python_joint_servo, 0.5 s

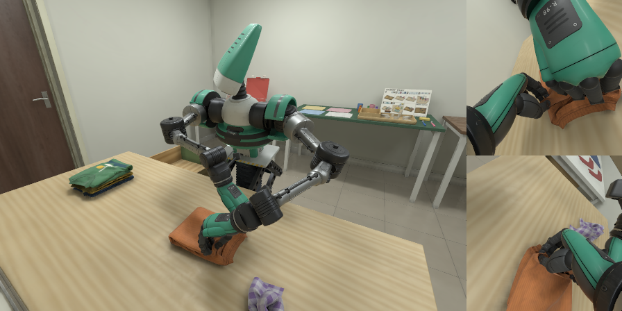R joints 95 -8 -87 63 89 -64 -16, 477 223 832, -2 -17 -99, 8 98 -17, 0, tips 16 44 122, 21 58 126, 4 55 125, -13 51 122, -28 53 110. L joints 78 52 -66 73 118 -70 -70, 590 227 829, 3 -17 -98, -19 97 -17, 0, tips 17 -43 122, 22 -59 126, 5 -58 125, -13 -52 122, -28 -54 109. Torso joints 173. Base. Camera 948 515 1286, -78 -50 -38, -53 84 -1
right.servo_j([1.652, -0.143, -1.522, 1.108, 1.547, -1.108, -0.275])
right.gripper.move(0.000)
right.move_thumb(0.016, 0.044, 0.122)
right.move_index(0.021, 0.058, 0.126)
right.move_middle(0.004, 0.055, 0.125)
right.move_ring(-0.013, 0.051, 0.122)
right.move_little(-0.028, 0.053, 0.110)
left.servo_j([1.365, 0.915, -1.152, 1.274, 2.067, -1.219, -1.216])
left.gripper.move(0.000)
left.move_thumb(0.017, -0.043, 0.122)
left.move_index(0.022, -0.059, 0.126)
left.move_middle(0.005, -0.058, 0.125)
left.move_ring(-0.013, -0.052, 0.122)
left.move_little(-0.028, -0.054, 0.109)
torso.move(0.173)
base.move(0.000, 0.000, 0.000)

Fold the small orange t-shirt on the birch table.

right.servo_j([1.644, -0.165, -1.531, 1.077, 1.546, -1.120, -0.282])
right.move_thumb(0.018, 0.057, 0.117)
right.move_index(0.021, 0.046, 0.122)
right.move_middle(0.004, 0.052, 0.123)
right.move_little(-0.027, 0.053, 0.110)
left.servo_j([1.337, 0.916, -1.139, 1.261, 2.087, -1.208, -1.252])
left.move_thumb(0.017, -0.056, 0.117)
left.move_index(0.021, -0.048, 0.121)
left.move_middle(0.004, -0.052, 0.123)
